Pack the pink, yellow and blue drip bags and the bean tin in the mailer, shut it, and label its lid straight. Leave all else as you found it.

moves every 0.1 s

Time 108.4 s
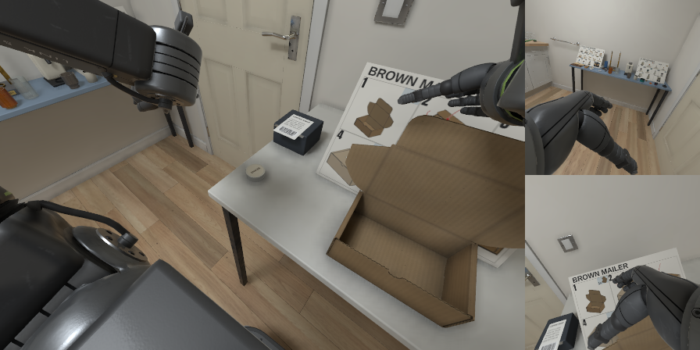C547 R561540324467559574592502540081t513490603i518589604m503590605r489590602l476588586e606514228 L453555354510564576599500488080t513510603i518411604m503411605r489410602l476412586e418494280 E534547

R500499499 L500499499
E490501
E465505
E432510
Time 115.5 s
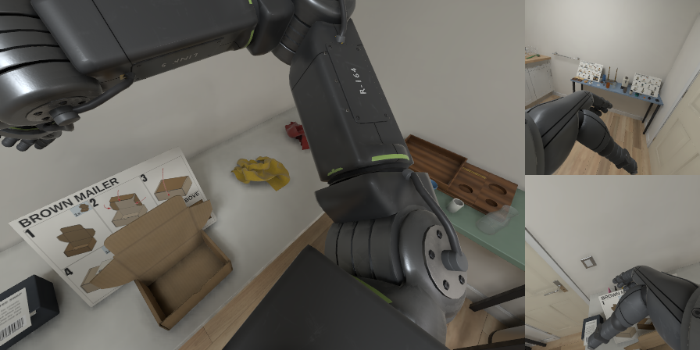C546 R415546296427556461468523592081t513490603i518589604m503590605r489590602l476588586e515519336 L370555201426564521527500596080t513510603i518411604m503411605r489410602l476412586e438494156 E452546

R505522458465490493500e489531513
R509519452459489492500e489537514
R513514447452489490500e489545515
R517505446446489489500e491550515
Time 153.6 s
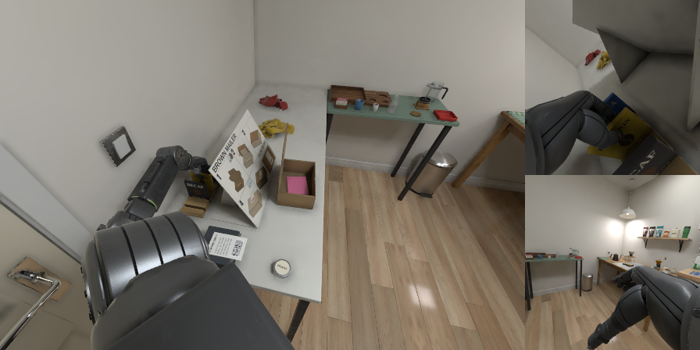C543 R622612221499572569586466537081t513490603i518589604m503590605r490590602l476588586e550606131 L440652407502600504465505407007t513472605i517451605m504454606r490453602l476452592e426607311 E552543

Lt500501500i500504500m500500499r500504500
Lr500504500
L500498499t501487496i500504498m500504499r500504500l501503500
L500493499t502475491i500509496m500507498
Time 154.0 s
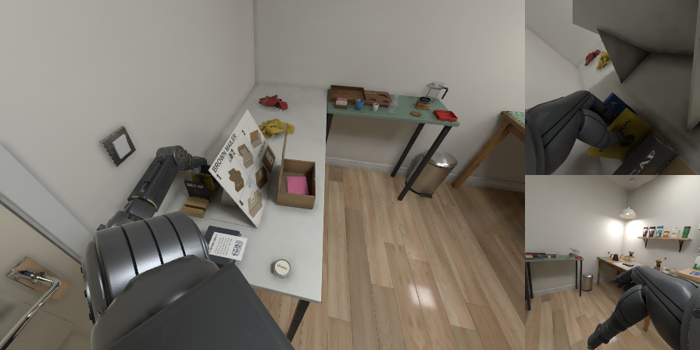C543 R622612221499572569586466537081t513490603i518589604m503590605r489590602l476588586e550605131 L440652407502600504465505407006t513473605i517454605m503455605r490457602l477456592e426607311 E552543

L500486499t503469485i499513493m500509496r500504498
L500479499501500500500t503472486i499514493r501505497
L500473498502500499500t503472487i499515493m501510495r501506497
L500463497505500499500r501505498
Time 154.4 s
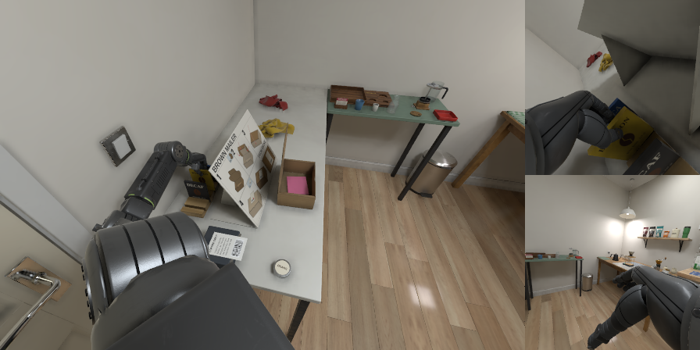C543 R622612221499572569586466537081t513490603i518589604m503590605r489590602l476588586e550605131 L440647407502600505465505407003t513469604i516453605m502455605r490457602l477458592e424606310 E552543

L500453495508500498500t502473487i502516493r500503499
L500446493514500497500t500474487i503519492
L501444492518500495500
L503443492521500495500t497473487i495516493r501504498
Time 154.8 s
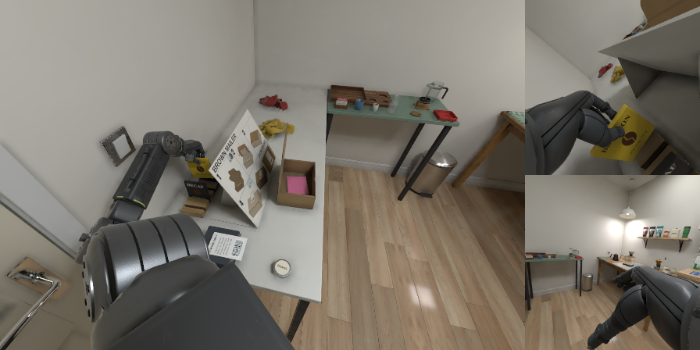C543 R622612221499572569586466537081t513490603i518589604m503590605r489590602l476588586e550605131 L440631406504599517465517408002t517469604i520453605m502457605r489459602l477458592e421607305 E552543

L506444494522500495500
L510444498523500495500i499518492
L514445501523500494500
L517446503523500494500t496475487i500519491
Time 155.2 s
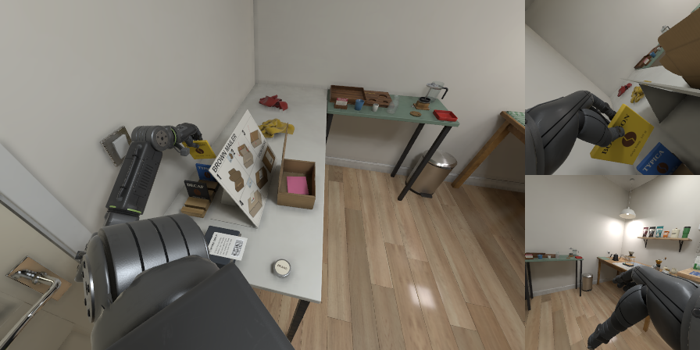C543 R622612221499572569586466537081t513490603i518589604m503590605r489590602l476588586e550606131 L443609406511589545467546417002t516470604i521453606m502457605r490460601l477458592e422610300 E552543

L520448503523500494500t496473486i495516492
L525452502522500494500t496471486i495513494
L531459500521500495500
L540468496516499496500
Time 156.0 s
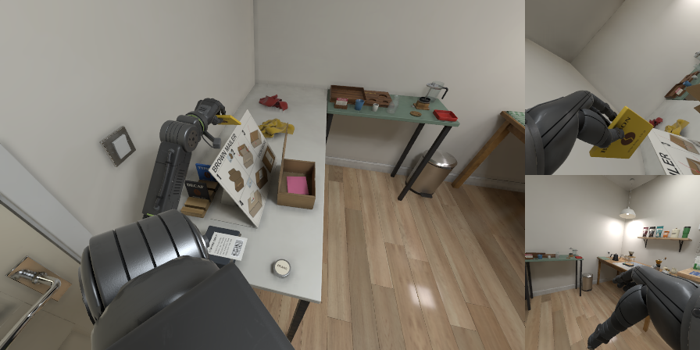C543 R622612221499572569587466537081t513490603i518589604m503590605r489590602l476588586e550606131 L469585405515565574474575439003t514471605i519454605m502457605r490459602l477458592e438620304 E552543

L565496485505497499500
L565496485504497499500
L565496485503497499500t496470486r501506497
L565497486501497499500
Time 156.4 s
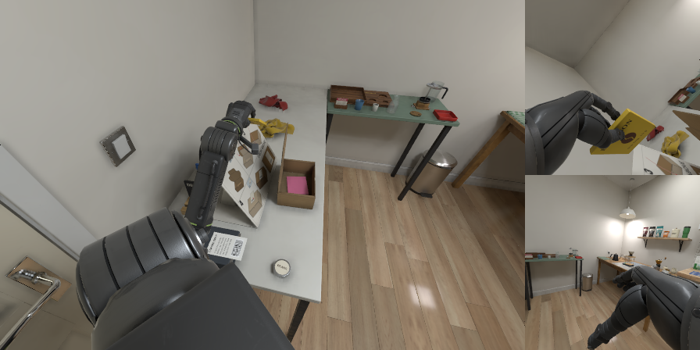C543 R622612221499572569587466537081t513490603i518589604m503590605r490590602l476588586e550606131 L492584400513562578477578442003t514473605i523456604m501457605r489459602l477458592e457627305 E552543

L565497487500497499500
L565497487499497500500r502507496
L565498487499497500500e548497502
L564499487499497500500t498469485i493513493m503509494e534494507
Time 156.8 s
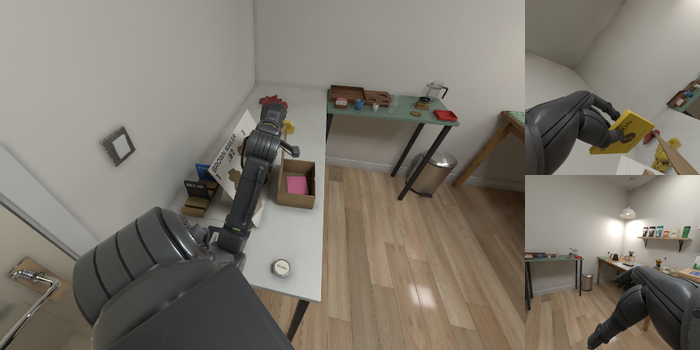C543 R622612221499572569587466537081t513490603i518589604m503590605r489590602l476588586e550606131 L512583396510562578480578441003t513473605i523457604m501458605r490459602l477458592e478628304 E552543

L561501488499497500500e525492510
L554509492499497500500e520493508
L546518496499497500500m502508496r501506497e512494506
L533532502e500499502
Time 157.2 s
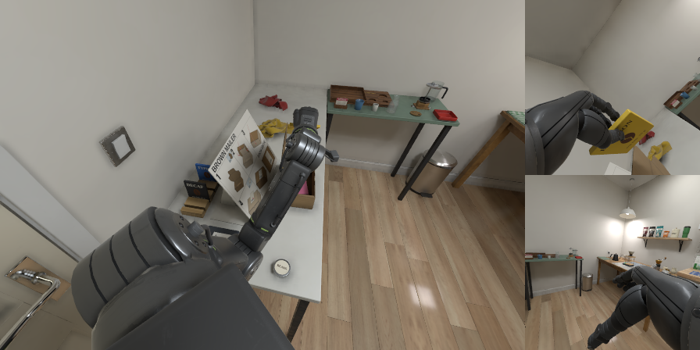C543 R622612221499572569587466537081t513490603i518589604m503590605r490590602l476588586e550605131 L535586393506563577483577438003t513473605i522457604m504458604r490459602l477458592e485626307 E552543

L522539506i495514493m501506497e495502497
L511532506m499504498e495504495
L504517503i497513493e498502497
Lt500470485i500511495m499505497r500505497
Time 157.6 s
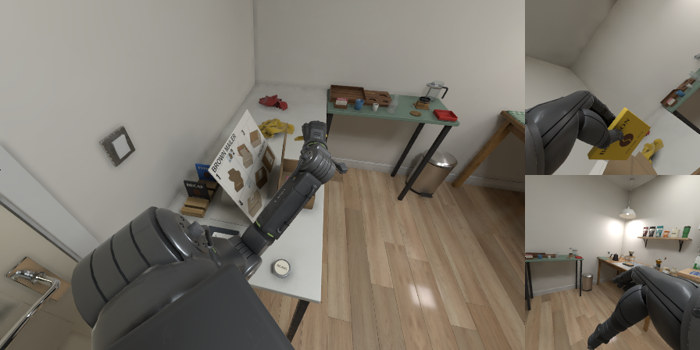C543 R622612221499572569587466537081t513490603i518589604m503590605r490590602l476588586e550605131 L541596394505563577483577438003t512472605i515455605m504457605r491460601l477458592e484627306 E552543

Li502510496m500507497r500504497
Lt500471486m500508496
Lt499473487i502514494
Li501515493m501510495
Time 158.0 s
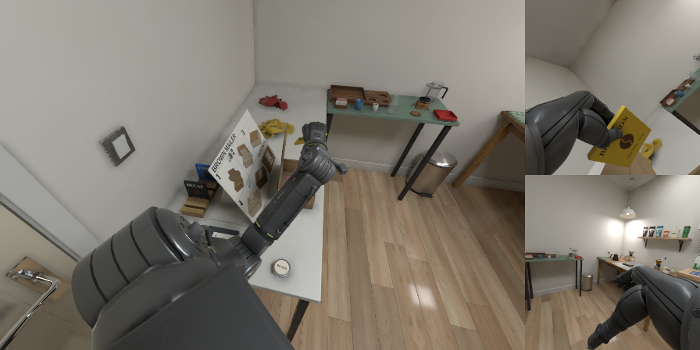C543 R622612221499572569587466537081t513490603i518589604m503590605r489590602l476588586e550605131 L541597394505563577483577438003t513470604i516452606m503456605r490460601l477458592e484627306 E552543

L498500500
L497500501
Li502514494m500509495
L498499500
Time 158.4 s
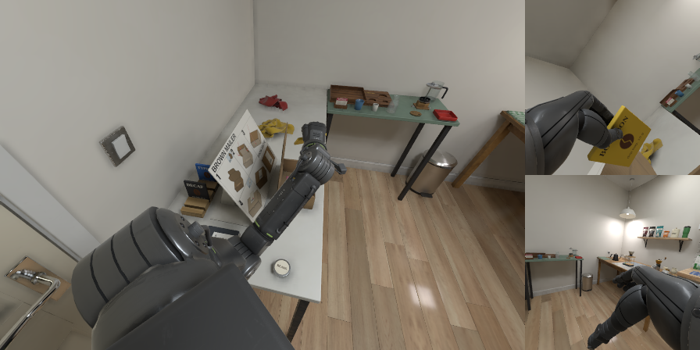C543 R622612221499572569587466537081t513490603i518589604m503590605r490590602l476588586e550605131 L541597395505563577483577438003t513470604i514453605m504456605r490460600l477458592e484627306 E552543

hold
hold
L501519506500502502500
L502540512500504504500
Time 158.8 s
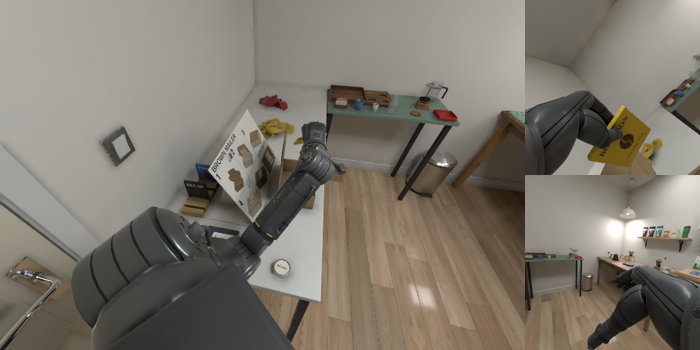C543 R622612221499572569587466537081t513490603i518589604m503590605r489590602l476588586e550605131 L541598395505563577482577438003t513470604i514452605m504456605r490460600l477458592e483627306 E552543

L502555516499505505500
L501559517498505505500
L499559518495505506500e489499503
L498558520493505506500e491497509
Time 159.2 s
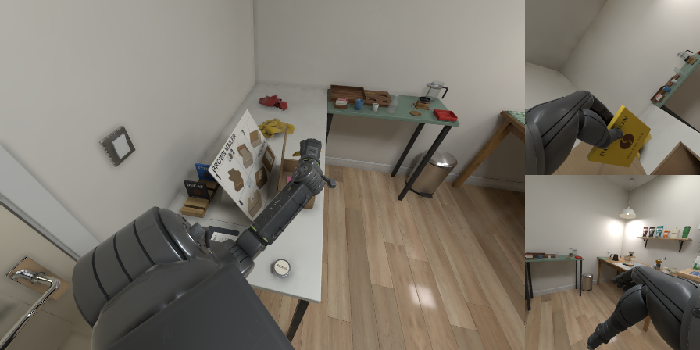C543 R622612221499572569587466537081t513490603i518589604m503590605r489590602l476588586e550605131 L542618401506565575473574438003t513470604i514452605m504456605r490460600l477458592e479628305 E552543

L496557521491504506500e494495512
L496555520490504506500
L496547516
L497540511
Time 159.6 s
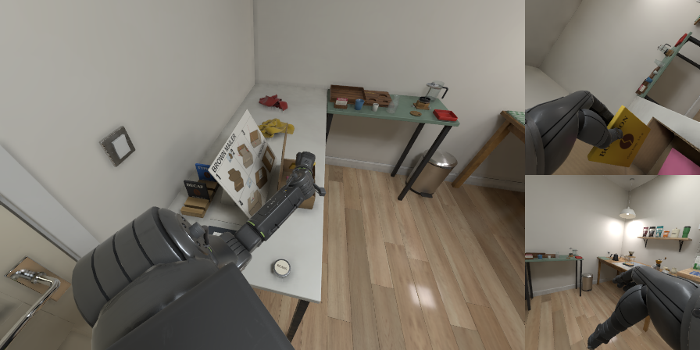C543 R622612221499572569587466537081t513490603i518589604m503590605r489590602l476588586e550605131 L541638408504573568466565432003t513470604i514452605m504456605r490460600l477458592e478626308 E552543

L497534508
L498532506
L498526505
L499521504t498474488i503515494m500510495r501503498
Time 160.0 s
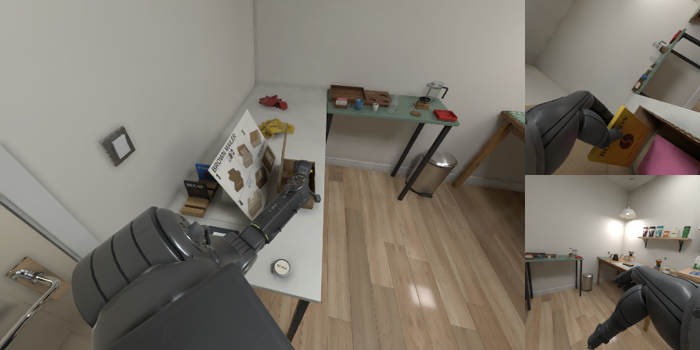C543 R622612221499572569587466537081t513490603i518589604m503590605r489590602l476588586e550605131 L541650410504574568465564432003t513470604i514452605m504456605r490460600l477458592e482626308 E552543

L499515504
L499512503
L499507502t498472487m503511494r500504498
hold
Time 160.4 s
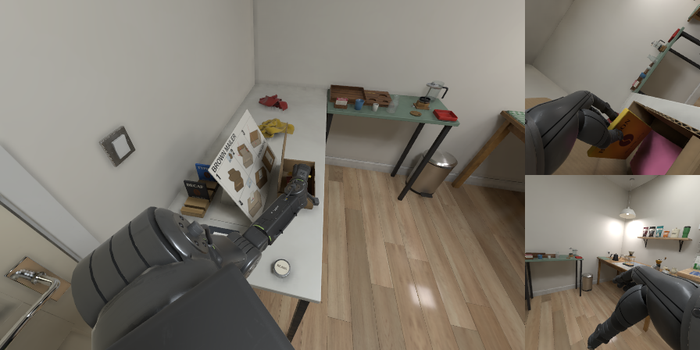C543 R622612221499572569587466537081t513490603i518589604m503590605r490590602l476588586e550605131 L541654412504574567465564432003t512472605i520454605m501457605r491459601l477458592e484625308 E552543

hold
hold
L499499499t499477491i497509496m501507496r501504498
L499500498499500500500t499492498i499503499m501503499r500501499
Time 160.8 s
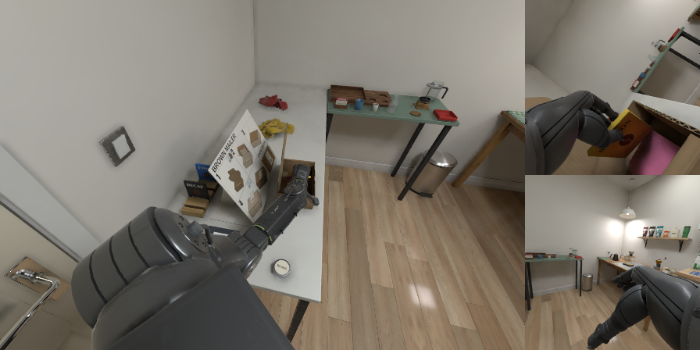C543 R622612221499572569587466537081t513490603i518589604m503590605r489590602l476588586e550605131 L541655412504574567465564432003t512472605i519455605m502457605r490459601l477458592e484625308 E552543

L499503497495500500500t500501500i501500500m500499500r500499500l500499500
L499506496490500500500t500501500i501499500r500498500l500498500
L499509495485500500500t500501500i501498500m500498500r500498500l500497500
L499511495482500500500t500501500i500497500m500497500r500497500l500497500
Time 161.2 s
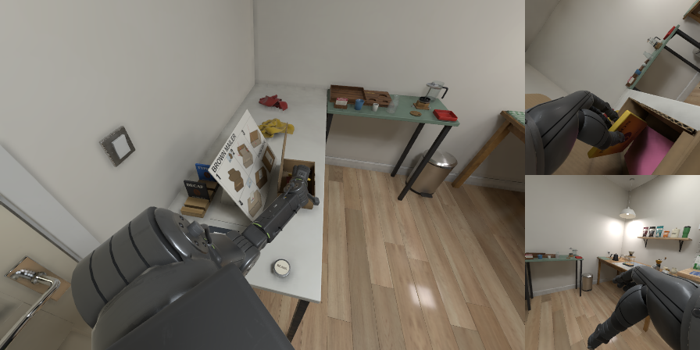C543 R622612221499572569587466537081t513490603i518589604m503590605r489590602l476588586e550605131 L540657410504580560465557426008t512475605i520453605m502455605r490457601l477456592e483625309 E552543

L499513496480500500500t500504499i500494500m500493500r500492501l499493500
L500514495481500500500t500509499i500487500m500487500r500489501l500488500
L499507489486500500500t500512498i498483499m500487500r500486501l499487501
L499496482t500507499i498490500m501490500r500489501l500488500
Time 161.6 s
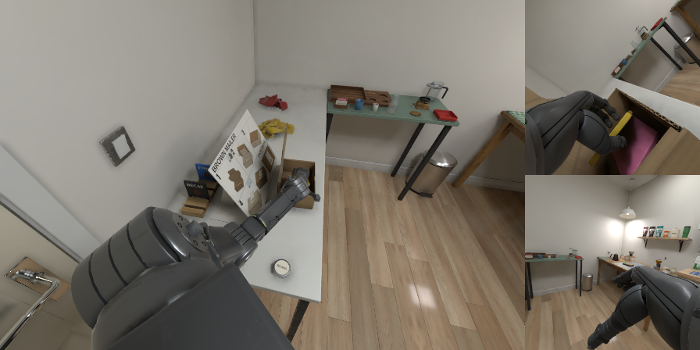C543 R622612221499572569587466537081t513490603i518589604m503590605r489590602l476588586e550605131 L541662408504590543465542416024t512481605i520443605m502445605r490448602l477447592e481623313 E552543

L498480483499501500500t500502500i498498500l500492500
L497466489t501498501r500497500
L496456495503500500500t500497501
L495452496504499499500t500498500e489498504
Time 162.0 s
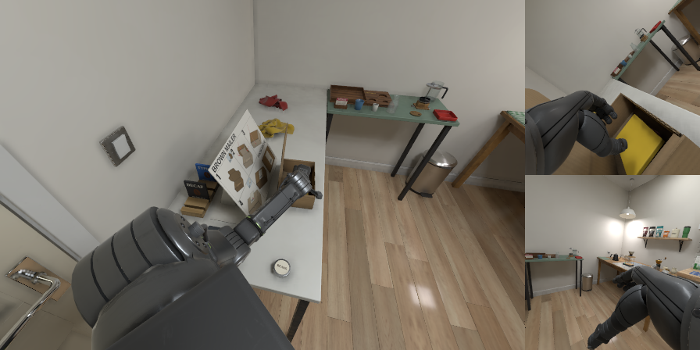C543 R622612221499572569587466537081t513490603i518589604m503590605r490590602l476588586e550605131 L540652403504591541465540415034t512484605i518438605m503438605r490439602l477437592e477624312 E552543

L494446493506497498500
L493440490507495497500
L492436488508493497500
L491434487508492497500
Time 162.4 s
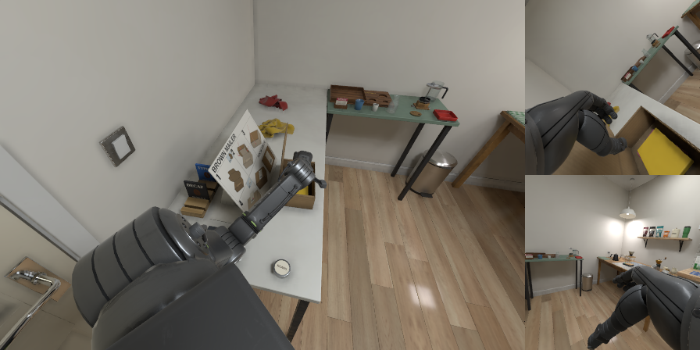C543 R622612221499572569587466537081t513490603i518589604m503590605r490590602l476588586e550605131 L538632401504587548470547417032t512483604i518438605m503438605r490438602l477436592e475625312 E552543

L491434487509492497500
L491434488509492496500
L487439489509492496500e506496506
L481445492508493496500
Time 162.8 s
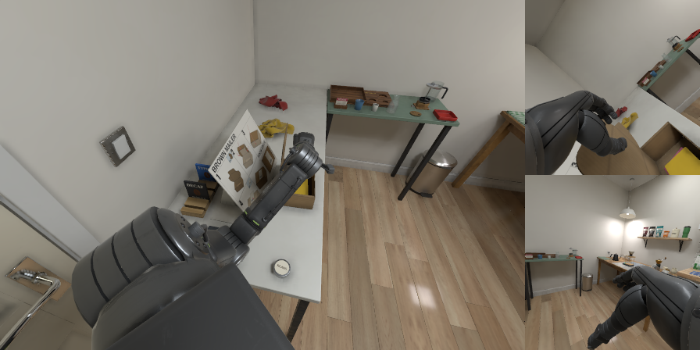C543 R622612221499572569587466537081t513490603i518589604m503590605r489590602l476588586e550606131 L535612397503583556479556420032t512483604i518438605m503438605r490438602l477436592e477624312 E552543

L470456496506496497500
L460466501504500498500
L448479505502503500500
L440488508501505500500
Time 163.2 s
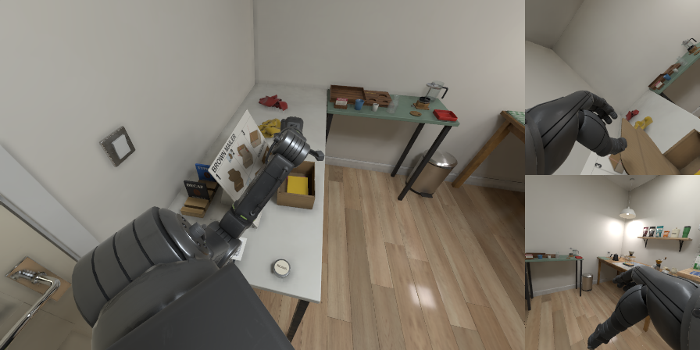C543 R622612221499572569587466537081t513490603i518589604m503590605r489590602l476588586e550605131 L523597396504578562483562423032t512483604i518438605m503438605r490438602l477436592e470623314 E552543

L434494510501506500500
L432497511500506500500
L432499512500506500500
L433499513499505500500
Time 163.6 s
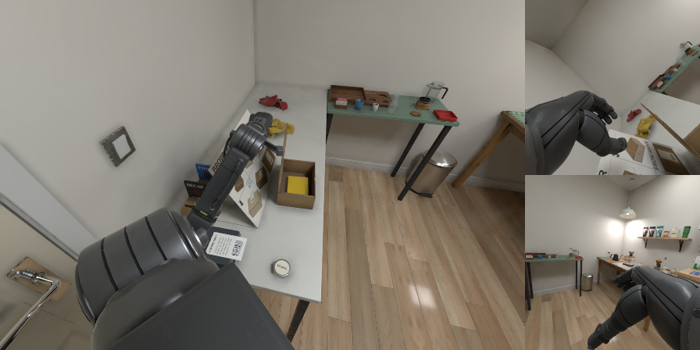C543 R622612221499572569586466537081t513490603i518589604m503590605r490590602l476588586e550605131 L503595400508578562478562425032t512483604i518438605m503438605r490438602l477436592e450621312 E552543

L433501514498504501500
L433502515496503501500
L433504516495503501500
L434505517494502501500
